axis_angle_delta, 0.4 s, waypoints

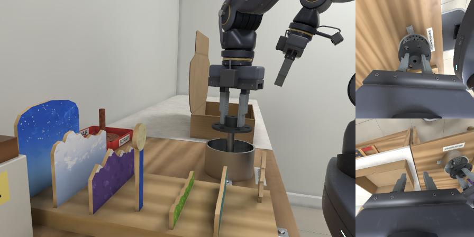R 263 -320 207, 29 -3 -96, 10 99 0, 46. L 373 -122 124, 0 -1 -100, -94 33 0, 30. Base. Camera 338 478 246, 26 -94 -21, -96 -27 4

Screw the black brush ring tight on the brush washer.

right position: 0.0 0.0 0.0
left position: 0.0 -0.1 0.0; rotation: 0.00 -0.01 -1.00 50.2; gripper: 0.0
